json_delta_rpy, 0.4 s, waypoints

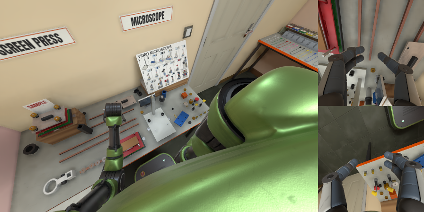R 145 -541 130, 0 -1 -100, 31 95 -1, 60, tips 0 -39 145, 12 38 147, -12 38 147. L 506 46 121, 0 0 -100, 100 4 0, 30, tips 0 24 145, 12 -23 146, -12 -24 146. Base. Camera 84 -24 819, 46 -26 -85, -49 -87 0

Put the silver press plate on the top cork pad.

{"right": {"position": {"x": 6.6, "y": -9.1, "z": -6.7}, "rotation": {"roll": 0.6, "pitch": 0.4, "yaw": 0.0}, "thumb": {"thumb_x": 0.0, "thumb_y": -0.5, "thumb_z": -0.2}, "index": {"index_x": 0.0, "index_y": 0.3, "index_z": 0.0}}, "left": {"position": {"x": 6.5, "y": -9.0, "z": -3.3}, "rotation": {"roll": 0.6, "pitch": 0.4, "yaw": 0.0}, "thumb": {"thumb_x": 0.0, "thumb_y": -0.4, "thumb_z": 0.7}, "index": {"index_x": 0.0, "index_y": -0.1, "index_z": 0.0}, "middle": {"middle_x": 0.0, "middle_y": -0.1, "middle_z": 0.0}}, "base": {"forward": 32.6, "left": -40.6, "turn_left": -0.2}}
